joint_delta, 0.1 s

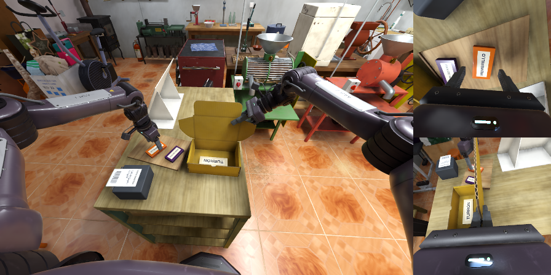R joints 92 23 -92 51 -64 46 38, 636 -31 199, -7 76 -65, 100 5 -5, 3. L joints 100 49 -116 77 -67 11 89, 574 339 64, 9 -6 -99, 50 87 0, 76. Torso joints 734. Base. Head 9 46. Camera 137 13 606, 69 10 -72, 15 -99 0

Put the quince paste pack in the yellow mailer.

R500499499499500500500497 L472497500491525489498499 B500500500
